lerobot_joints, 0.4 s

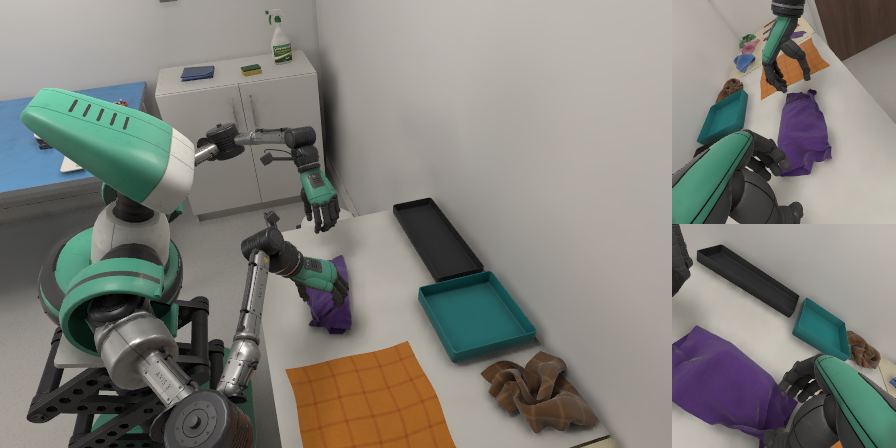R joints 109 65 -75 139 66 -88 79, 474 -145 83, -3 9 -100, 100 -8 -3, 48, tips 15 16 124, 21 78 125, 4 78 125, -13 79 122, -28 81 110. L joints 103 51 -67 109 105 -75 -16, 510 85 105, -8 1 -100, -27 96 3, 40, tips 15 -19 124, 21 -74 125, 4 -74 125, -13 -75 122, -28 -77 110. Torso joints 87. Base. Camera 391 -791 802, 15 77 -63, 97 -24 -5
{"right_j1.pos": 109.2, "right_j2.pos": 64.8, "right_j3.pos": -75.2, "right_j4.pos": 138.8, "right_j5.pos": 66.2, "right_j6.pos": -87.6, "right_j7.pos": 79.3, "right_grip.pos": 50, "right_thumb_x.pos": 14.8, "right_thumb_y.pos": 15.6, "right_thumb_z.pos": 124.4, "right_index_x.pos": 21.2, "right_index_y.pos": 78.1, "right_index_z.pos": 125.2, "right_middle_x.pos": 3.6, "right_middle_y.pos": 78.3, "right_middle_z.pos": 125.0, "right_ring_x.pos": -12.6, "right_ring_y.pos": 78.7, "right_ring_z.pos": 121.8, "right_little_x.pos": -27.7, "right_little_y.pos": 80.8, "right_little_z.pos": 109.5, "left_j1.pos": 103.1, "left_j2.pos": 51.1, "left_j3.pos": -67.1, "left_j4.pos": 108.5, "left_j5.pos": 104.7, "left_j6.pos": -75.1, "left_j7.pos": -16.1, "left_grip.pos": 41, "left_thumb_x.pos": 14.9, "left_thumb_y.pos": -19.5, "left_thumb_z.pos": 124.3, "left_index_x.pos": 21.1, "left_index_y.pos": -73.8, "left_index_z.pos": 125.5, "left_middle_x.pos": 4.1, "left_middle_y.pos": -74.4, "left_middle_z.pos": 125.5, "left_ring_x.pos": -12.6, "left_ring_y.pos": -74.7, "left_ring_z.pos": 121.7, "left_little_x.pos": -27.7, "left_little_y.pos": -77.2, "left_little_z.pos": 109.6, "t1.pos": 87.4, "forward.pos": 0.0, "left.pos": 0.0, "turn_left.pos": 0.0}

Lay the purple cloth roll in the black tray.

{"right_j1.pos": 106.5, "right_j2.pos": 71.9, "right_j3.pos": -74.9, "right_j4.pos": 139.3, "right_j5.pos": 63.3, "right_j6.pos": -82.8, "right_j7.pos": 77.3, "right_grip.pos": 50, "right_thumb_x.pos": 14.9, "right_thumb_y.pos": 15.4, "right_thumb_z.pos": 124.4, "right_index_x.pos": 21.2, "right_index_y.pos": 78.1, "right_index_z.pos": 125.2, "right_middle_x.pos": 3.6, "right_middle_y.pos": 78.4, "right_middle_z.pos": 124.9, "right_ring_x.pos": -12.6, "right_ring_y.pos": 78.8, "right_ring_z.pos": 121.8, "right_little_x.pos": -27.8, "right_little_y.pos": 81.0, "right_little_z.pos": 109.5, "left_j1.pos": 103.1, "left_j2.pos": 51.1, "left_j3.pos": -67.1, "left_j4.pos": 108.5, "left_j5.pos": 104.7, "left_j6.pos": -75.1, "left_j7.pos": -16.1, "left_grip.pos": 42, "left_thumb_x.pos": 15.0, "left_thumb_y.pos": -19.2, "left_thumb_z.pos": 124.3, "left_index_x.pos": 21.0, "left_index_y.pos": -73.9, "left_index_z.pos": 125.5, "left_middle_x.pos": 4.1, "left_middle_y.pos": -74.5, "left_middle_z.pos": 125.4, "left_ring_x.pos": -12.6, "left_ring_y.pos": -74.8, "left_ring_z.pos": 121.7, "left_little_x.pos": -27.7, "left_little_y.pos": -77.4, "left_little_z.pos": 109.6, "t1.pos": 87.3, "forward.pos": 0.0, "left.pos": 0.0, "turn_left.pos": 0.0}
